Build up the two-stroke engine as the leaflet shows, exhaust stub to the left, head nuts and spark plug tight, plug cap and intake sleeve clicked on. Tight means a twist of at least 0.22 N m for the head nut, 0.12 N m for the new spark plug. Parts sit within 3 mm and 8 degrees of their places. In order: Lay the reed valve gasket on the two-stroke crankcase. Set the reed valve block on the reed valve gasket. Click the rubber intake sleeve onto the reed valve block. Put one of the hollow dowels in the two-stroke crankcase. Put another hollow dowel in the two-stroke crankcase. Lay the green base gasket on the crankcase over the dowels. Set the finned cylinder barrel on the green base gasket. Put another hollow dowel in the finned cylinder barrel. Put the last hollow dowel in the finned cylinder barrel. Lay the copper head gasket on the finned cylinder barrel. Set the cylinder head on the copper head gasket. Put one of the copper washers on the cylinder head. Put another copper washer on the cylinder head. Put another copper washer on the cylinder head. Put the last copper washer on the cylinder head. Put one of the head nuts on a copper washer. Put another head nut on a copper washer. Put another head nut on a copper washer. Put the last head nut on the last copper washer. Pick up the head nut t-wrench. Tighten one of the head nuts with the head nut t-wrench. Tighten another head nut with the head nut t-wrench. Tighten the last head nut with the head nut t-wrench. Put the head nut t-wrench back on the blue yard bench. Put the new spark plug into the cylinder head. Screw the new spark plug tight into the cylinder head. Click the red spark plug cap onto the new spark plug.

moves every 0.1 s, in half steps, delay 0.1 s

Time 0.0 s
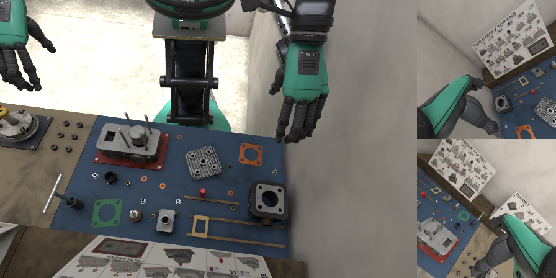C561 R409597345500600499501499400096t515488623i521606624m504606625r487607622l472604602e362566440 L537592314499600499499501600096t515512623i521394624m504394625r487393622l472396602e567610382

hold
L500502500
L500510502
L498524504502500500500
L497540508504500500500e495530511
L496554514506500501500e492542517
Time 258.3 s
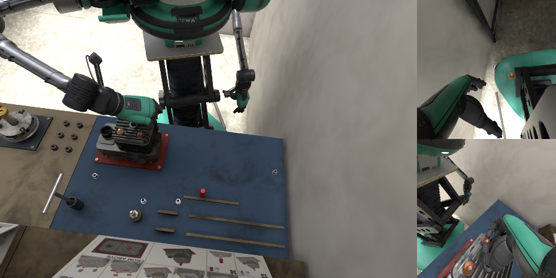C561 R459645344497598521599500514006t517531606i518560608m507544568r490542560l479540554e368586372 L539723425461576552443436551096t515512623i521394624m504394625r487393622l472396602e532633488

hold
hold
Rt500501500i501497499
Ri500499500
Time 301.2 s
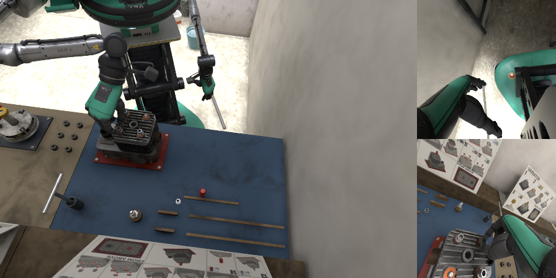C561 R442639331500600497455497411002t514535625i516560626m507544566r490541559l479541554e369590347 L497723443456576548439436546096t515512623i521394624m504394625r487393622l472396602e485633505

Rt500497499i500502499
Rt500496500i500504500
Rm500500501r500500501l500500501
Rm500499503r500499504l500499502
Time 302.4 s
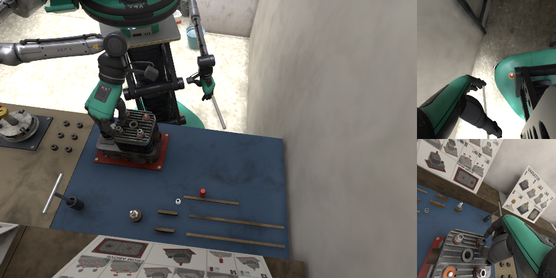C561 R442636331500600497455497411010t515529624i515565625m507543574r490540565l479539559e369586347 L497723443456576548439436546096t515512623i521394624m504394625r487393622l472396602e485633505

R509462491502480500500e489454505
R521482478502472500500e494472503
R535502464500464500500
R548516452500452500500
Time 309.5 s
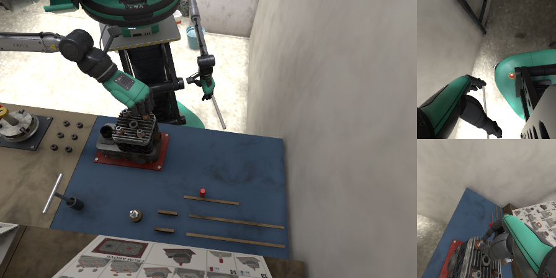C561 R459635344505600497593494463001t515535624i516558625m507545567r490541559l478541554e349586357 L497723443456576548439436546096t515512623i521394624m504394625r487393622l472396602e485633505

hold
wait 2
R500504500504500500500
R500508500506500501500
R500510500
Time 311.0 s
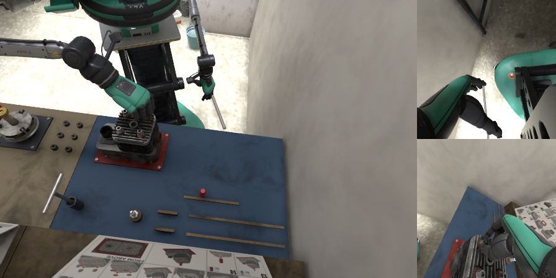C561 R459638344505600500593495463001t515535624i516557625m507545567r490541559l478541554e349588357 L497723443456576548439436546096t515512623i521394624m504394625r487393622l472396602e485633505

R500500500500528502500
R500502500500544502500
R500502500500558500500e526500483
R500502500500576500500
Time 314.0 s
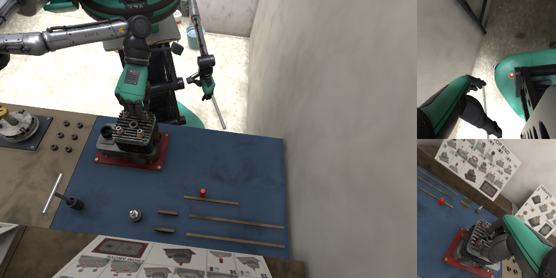C561 R459636344500600495479495402010t515529624i515565626m506544574r490540566l479539559e384581344 L497723443456576548439436546096t515512623i521394624m504394625r487393622l472396602e485633505

R500482500
hold
hold
hold
Rt500498500i500502500m500500501
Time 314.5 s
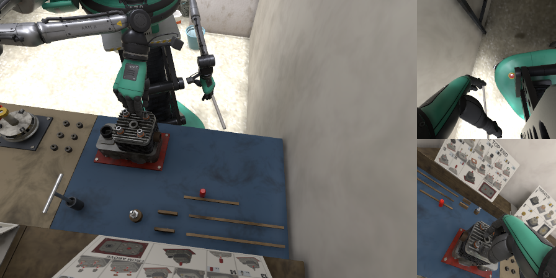C561 R459633344500600495479495402010t515529624i515565626m506544574r490540566l479539559e384578344 L497723443456576548439436546096t515512623i521394624m504394625r487393622l472396602e485633505

Rt500490502i500512502m499501510
Rt500476502i502526502m498513534
Rt500466500i505533499m498543547
Rt500469497i505526497m499557538
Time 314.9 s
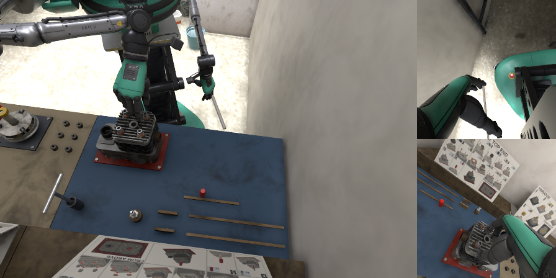C561 R459633344500600495479495402052t515507627i517590628m504557610r490540566l479539559e384578344 L497723443456576548439436546096t515512623i521394624m504394625r487393622l472396602e485633505

Ri506516497m502542517
Ri504507498m502525501
hold
hold
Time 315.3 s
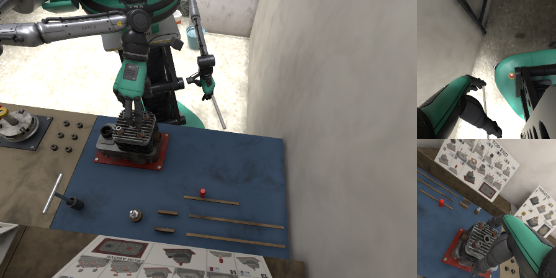C561 R459633344500600495479495402096t515488623i523604625m506604625r490540566l479539559e384578344 L497723443456576548439436546096t515512623i521394624m504394625r487393622l472396602e485633505

R500482498502496500500t500505501i501494501m501493500e494476503
R497466496502490500500t500511501i500489500m500487500e483456508
R488464486502480500500t500513501i500490500m500487500e458466511
R475474475502472502500t500513500i500494498m500488500e436486514
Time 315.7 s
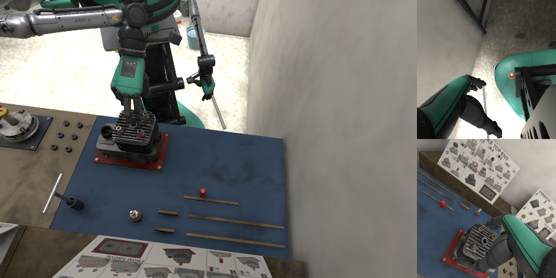C561 R458628343500600496487496401080t515498624i523593626m506594625r490540566l479539559e380572345 L497723443456576548439436546096t515512623i521394624m504394625r487393622l472396602e485633505

R457490456504462502500t500512500i500493499m500488500e406502525
R445502441506452503500t500512500i500488500m500488500e382522538
R433510427508442503500t500513500i500487500m500488500e370536554
R425512420508436503500t500511500i500488500m500488500e379530567
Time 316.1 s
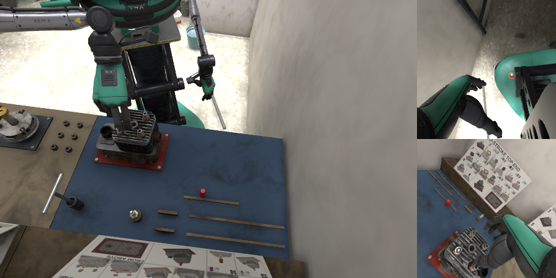C561 R447627331498600500521500402052t515513624i523581625m506579625r490540566l479539559e357575353 L497723442456576548439436546096t515512623i521394624m504394625r487393622l472396602e485633505

R424516418506434503500t500510500i500488500m500488500e397528570
R424512416506434503500t500509500i500489500m500495500e424520561
R424514414505434505500t500508500i500495500m500495500e450516544
R424512414506434503500t500503500i500496500
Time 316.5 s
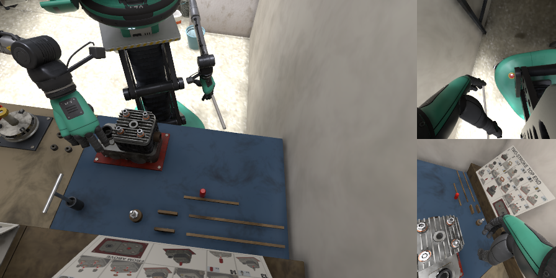C561 R431631314494600503564506423028t515525625i523568625m506569625r490540566l479539559e340580365 L497723443456576548439436546096t515512623i521394624m504394625r487393622l472396602e485633505

R424512414506434503500i500499500m500499500
R424512416506436503500t501504499i500496499m500497499r500500498l500500499
R431510423504438502500t500502500i500499500m500499500r499500500l501500500
R440510432504444502500t501505499i500498500m500497500r500500498l501500499
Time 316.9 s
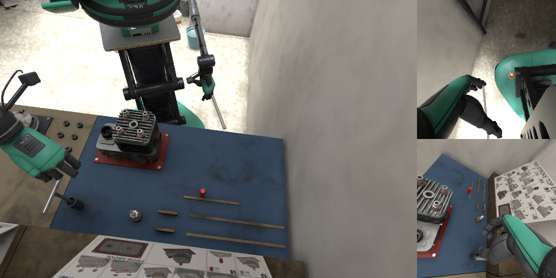C561 R415633296490599504591510460022t515528624i523565625m506565625r490540565l479539559e341582364 L497723443456576548439436546096t515512623i521394624m504394625r487393622l472396602e485633505

R454518450502456502500t500499500i500501500m500501500r500500501l500500501
R468526466502466502500i500501500m500501500
R482530482500478504500
R495530493500486502500
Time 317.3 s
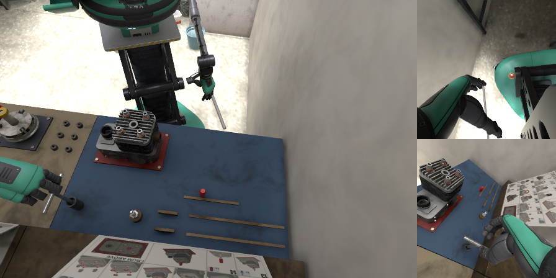C561 R407638288488599502598512486023t515528624i523566625m506566625r490540566l478539560e347584358 L497723443456576548439436546096t515512623i521394624m504394625r487393622l472396602e485633505

R498518500500494502500
hold
R500500500
hold
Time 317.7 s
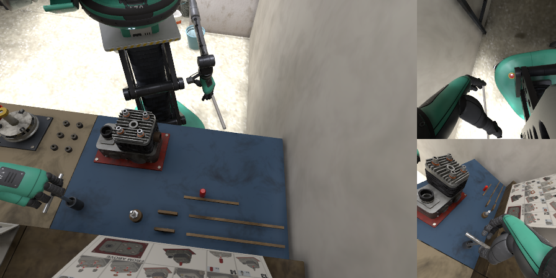C561 R407641288487599502598513488024t515527624i523566625m506566625r490540566l478539560e348585358 L497723443456576548439436546096t515512623i521394624m504394625r487393622l472396602e485633505

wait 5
R500510498
R500520498e502500498
R500528498e502502498
R500528496498500500500e502506498
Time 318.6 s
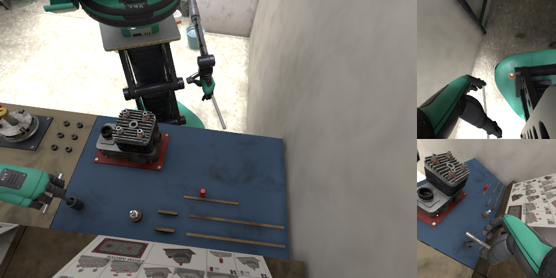C561 R407643287487599502598513488024t515527624i523566625m506566625r490540566l478539560e348585358 L497723443456576548439436546096t515512623i521394624m504394625r487393622l472396602e485633505

R500526498
R500520500
hold
hold
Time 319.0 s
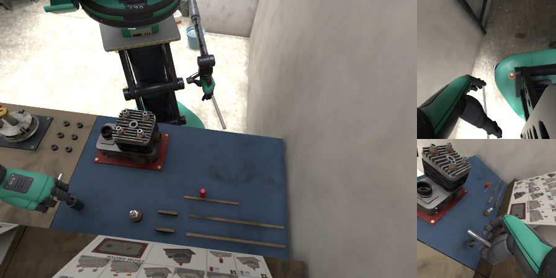C561 R407649287487599501598513488024t515527624i523566625m506566625r490540566l478539560e348587357 L497723443456576548439436546096t515512623i521394624m504394625r487393622l472396602e485633505

hold
Rt500504500i500496500m500496500
hold
Rt500504500i500496500m500495500
Rt500503500i500496500m500495500
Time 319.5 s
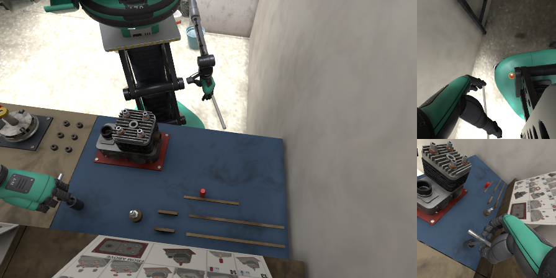C561 R407649287487599501598513488017t515531624i523563625m506563625r490540566l478539560e348587357 L497723443456576548439436546096t515512623i521394624m504394625r487393622l472396602e485633505

Rt500503500i500496500m500495500
Rt500503500i500496500m500495500
Rt500503500i500495500m500495500
Rt500503500i500495500m500495500
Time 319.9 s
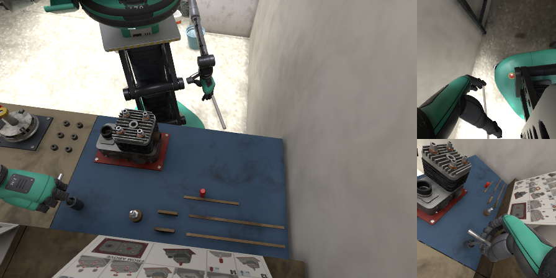C561 R407649287487599501598513488008t515534624i523558625m506557625r490540566l478539560e348587357 L497723443456576548439436546096t515512623i521394624m504394625r487393622l472396602e485633505

Rt500504500i500495500m500495500
Rt500499500i500495500m500499500
Rt500503499i500499499m500498499
Rt501508497i499498498m500497497r500500497l501500497
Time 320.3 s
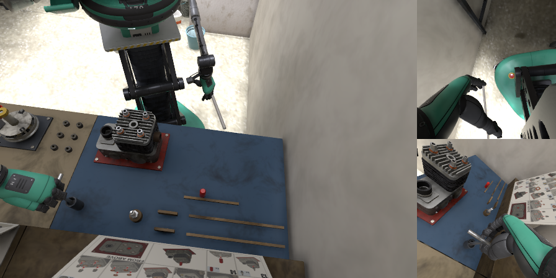C561 R407649287487599501598513488005t515534625i524554626m506554626r490540566l478539560e348587357 L497723443456576548439436546096t515512623i521394624m504394625r487393622l472396602e485633505

Rm500497498
Ri499497499m500496498r500500497
Rt500506499r500500497l500500498
Ri499496499l500500498
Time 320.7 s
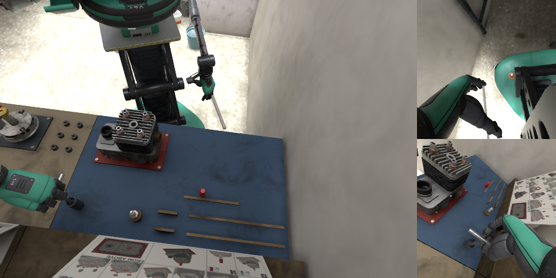C561 R407649287487599501598513488003t516536624i524555625m507553625r490540563l479539557e348587357 L497723443456576548439436546096t515512623i521394624m504394625r487393622l472396602e485633505

Rr500500497l500500498
Rt500507498r500500497l501501498
hold
R500486500r500501498l500501498
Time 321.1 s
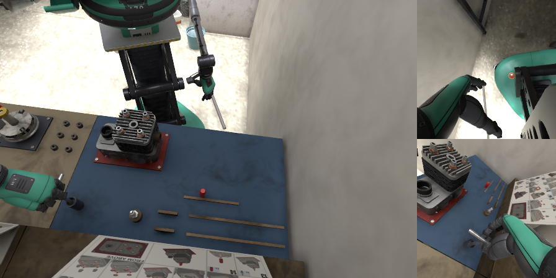C561 R407649287487599501598513488003t515536624i523554625m507553625r490540559l479540554e348587357 L497723443456576548439436546096t515512623i521394624m504394625r487393622l472396602e485633505

R500468500
R500448500
R500438502r499502499
R500438500500498500500
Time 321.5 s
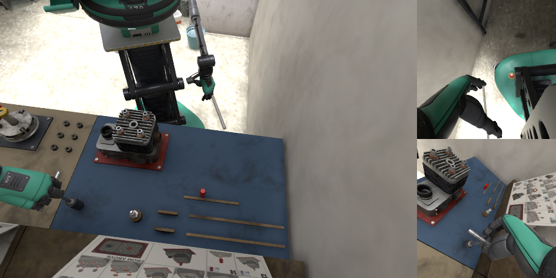C561 R407641287487599501598513488003t515536624i523554625m507553625r490541558l479541553e348585358 L497723443456576548439436546096t515512623i521394624m504394625r487393622l472396602e485633505

R500444500
R502454500500496500500
R504464502500494500500
R513466512500494500500e502486498
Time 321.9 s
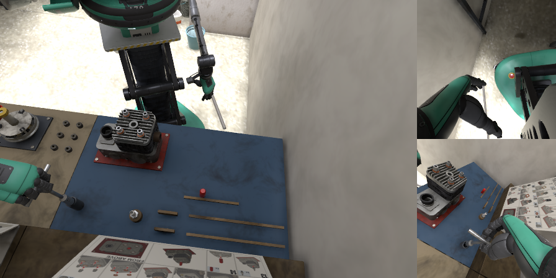C561 R407631287487599501599513490003t515536624i523554625m507553625r490542557l478541552e348582358 L497723443456576548439436546096t515512623i521394624m504394625r487393622l472396602e485633505

R526466521500494500500e500482502
R538462533500492500500
R551460543502490500500
R560458552502488500500
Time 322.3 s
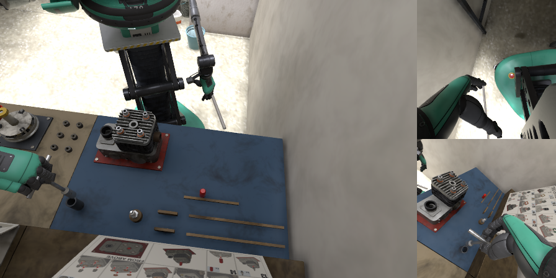C561 R413623292487599500599513496003t515536624i523554625m507553625r490542557l478541552e348579358 L497723443456576548439436546096t515512623i521394624m504394625r487393622l472396602e485633505

R567454557500488500500
R569450559500488500500
R569450559500488500500e517478490
R569450559500488500500e521472491
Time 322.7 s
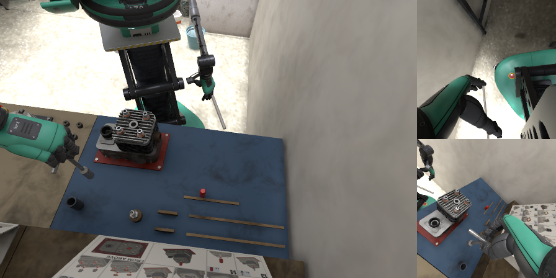C561 R427614304487599499599513505003t515536624i523554625m507553625r490542557l478541552e351575356 L497723443456576548439436546096t515512623i521394624m504394625r487393622l472396602e485633505

R569450559502488500500e526474487
R569448557502488498500e532474488
R569454557502488500500
R566452555500490500500
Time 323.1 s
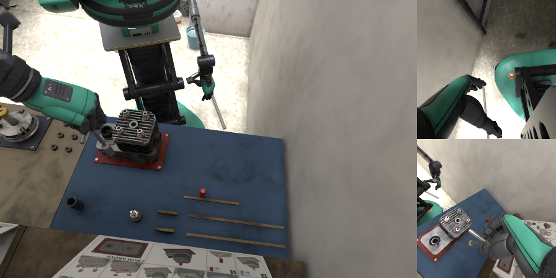C561 R442604317487599498598513513003t515536624i523554625m507553625r490542557l478541552e357570353 L497723443456576548439436546096t515512623i521394624m504394625r487393622l472396602e485633505

R558458552500490500500
R549466542500492498500
R540474533500492498500
R527494524500494500500
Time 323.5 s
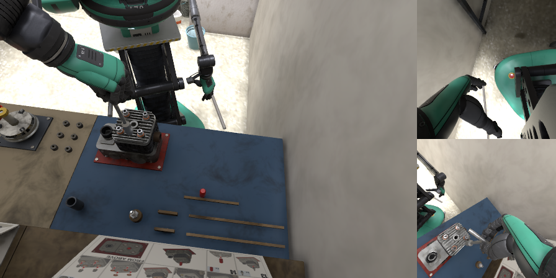C561 R454596327487599497597513520003t515536624i523554625m507553625r490542557l478541552e364567351 L497723443456576548439436546096t515512623i521394624m504394625r487393622l472396602e485633505

R518510514500496500500
R509520507e500500500
R502522502500498498500
R500512502
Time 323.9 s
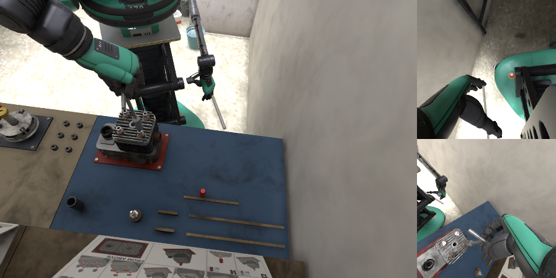C561 R458598329487599497596513523003t515536624i523554625m507553625r490542557l478541552e365567350 L497723443456576548439436546096t515512623i521394624m504394625r487393622l472396602e485633505

hold
R500498500
hold
hold
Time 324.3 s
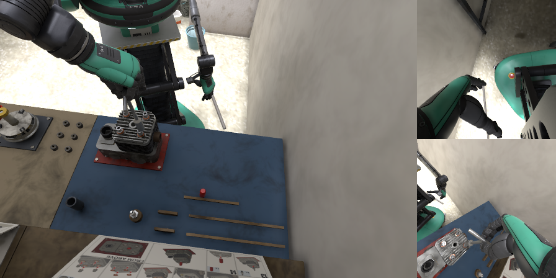C561 R458599329488599497596513523003t515536624i523554625m507553625r490542557l478541552e365567350 L497723443456576548439436546096t515512623i521394624m504394625r487393622l472396602e485633505

hold
hold
hold
hold
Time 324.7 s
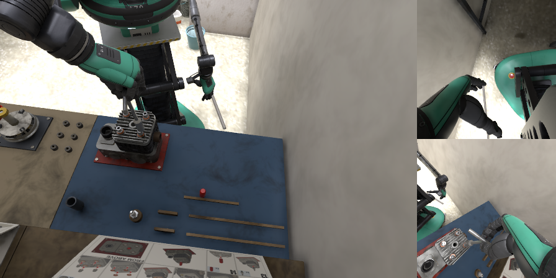C561 R458599329488599497596513523003t515536624i523554625m507553625r490542557l478541552e365567350 L497723443456576548439436546096t515512623i521394624m504394625r487393622l472396602e485633505

hold
hold
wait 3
R498500500500498500500
hold
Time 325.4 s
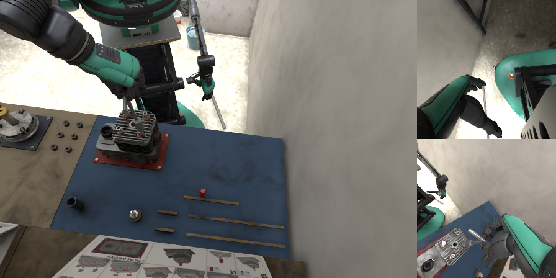C561 R457600329488599497596513524003t515536624i523554625m507553625r490542557l478541552e365567350 L497723443456576548439436546096t515512623i521394624m504394625r487393622l472396602e485633505

R496502498500496500500
R496502498500496500500
R496502500500496500500
R496500500
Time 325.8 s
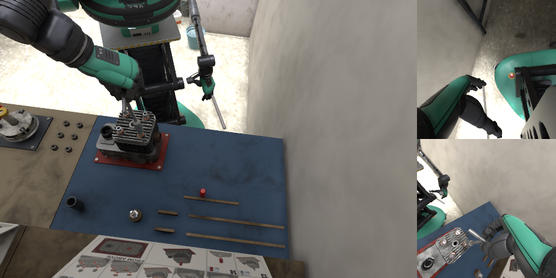C561 R457600329488599496596513526003t515536624i523554625m507553625r490542557l478541552e365568350 L497723443456576548439436546096t515512623i521394624m504394625r487393622l472396602e485633505

R498500500500498500500
Rt501507498i500497499
hold
hold
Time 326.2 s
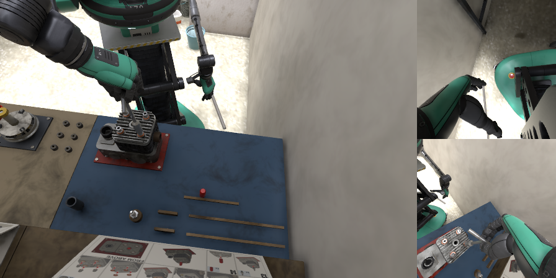C561 R456601329488599496595513527003t516536624i524554625m507553625r490542557l478541552e365568350 L497723443456576548439436546096t515512623i521394624m504394625r487393622l472396602e485633505

hold
hold
hold
hold
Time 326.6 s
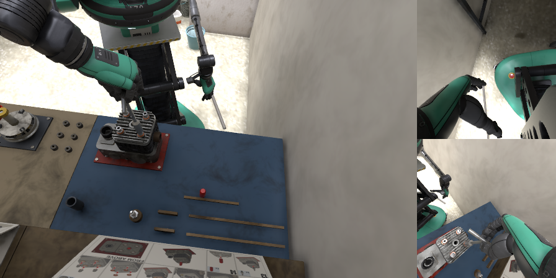C561 R456601329488599496595513527003t516536624i524554625m507553625r490542557l478541552e365568350 L497723443456576548439436546096t515512623i521394624m504394625r487393622l472396602e485633505

hold
hold
R500498500500500502500
hold
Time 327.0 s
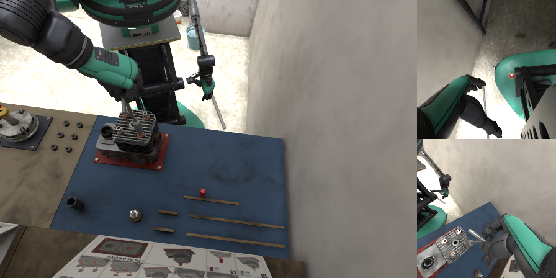C561 R456601329487599496595513527003t516536624i524554625m507553625r490542557l478541552e365568350 L497723443456576548439436546096t515512623i521394624m504394625r487393622l472396602e485633505

R502500500500500502500
R504500502500500504500
R504500502
R502500502500500502500
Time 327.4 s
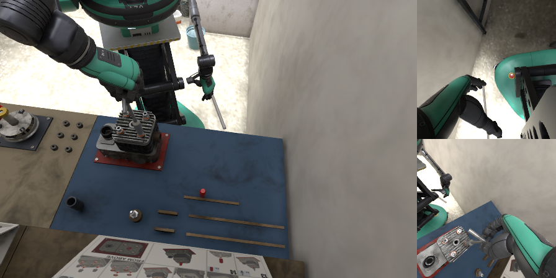C561 R457601329485599496595515527003t516536624i524554625m507553625r490542557l478541552e366568350 L497723443456576548439436546096t515512623i521394624m504394625r487393622l472396602e485633505

R502502500500500502500
R500502500
R500502500
R500502502
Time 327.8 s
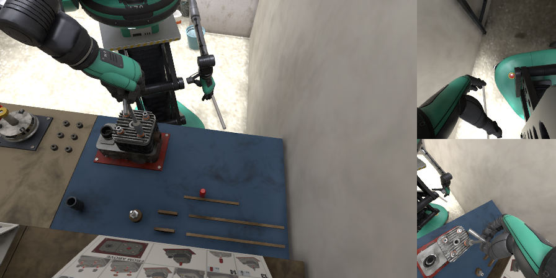C561 R457602329484599496595516527003t516536624i524554625m507553625r490542557l478541552e366568350 L497723443456576548439436546096t515512623i521394624m504394625r487393622l472396602e485633505

R500502502
hold
R500498500
hold
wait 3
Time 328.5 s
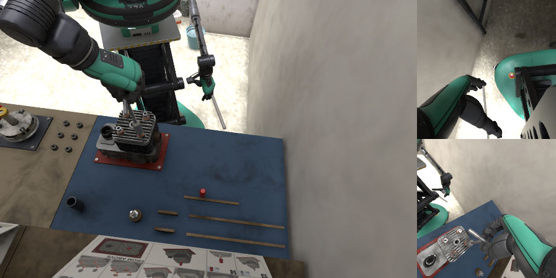C561 R457602329484599496595516527002t516536624i524554625m507553625r490542557l478541552e366568350 L497723443456576548439436546096t515512623i521394624m504394625r487393622l472396602e485633505

hold
R500494500
R500490500
hold
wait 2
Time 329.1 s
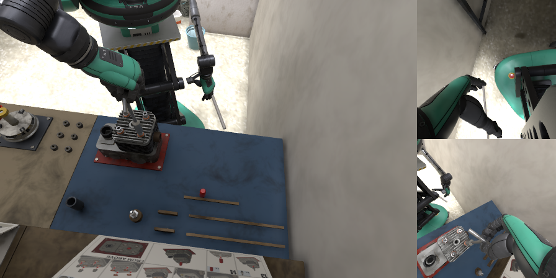C561 R457601329484599496595516527002t516536624i524554625m507553625r490542557l478541552e367568350 L497723443456576548439436546096t515512623i521394624m504394625r487393622l472396602e485633505

hold
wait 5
Rt501508498m499497499
hold
hold
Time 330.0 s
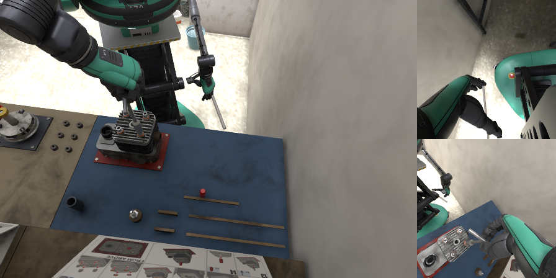C561 R457601329484599496595516527002t516537624i524555625m506554626r490542557l478541552e367568350 L497723443456576548439436546096t515512623i521394624m504394625r487393622l472396602e485633505

hold
hold
R500498500500498500500
R500500500
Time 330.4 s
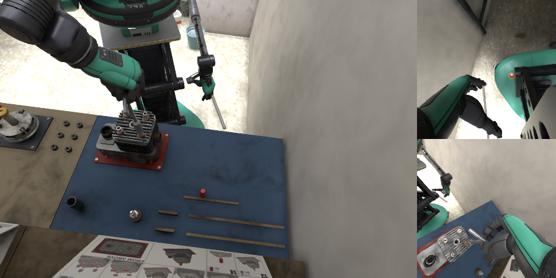C561 R457601329484599496595516528002t516537624i524555625m506554626r490542557l478541552e367568350 L497723443456576548439436546096t515512623i521394624m504394625r487393622l472396602e485633505

R500500500500498500500
hold
R500500500
R500502500
